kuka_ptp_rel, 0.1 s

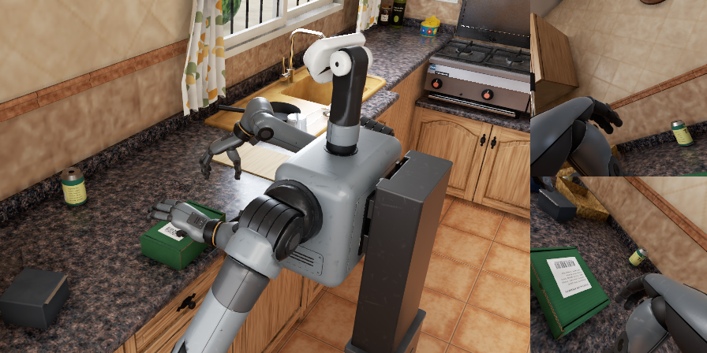R joints 12 47 -13 135 46 -84 19, 495 -189 1068, -1 0 -100, 88 47 -1, 73, tips 17 2 124, 28 91 125, 6 92 124, -17 92 121. L joints 7 44 -64 130 -65 -82 106, 450 93 1076, 81 -5 -59, -57 -34 -75, 73, tips 16 -2 123, 28 -91 125, 6 -91 125, -17 -91 121. Torso joints 747. Base. Camera -345 917 1866, 46 -73 -50, -84 -55 4

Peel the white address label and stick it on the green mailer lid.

END
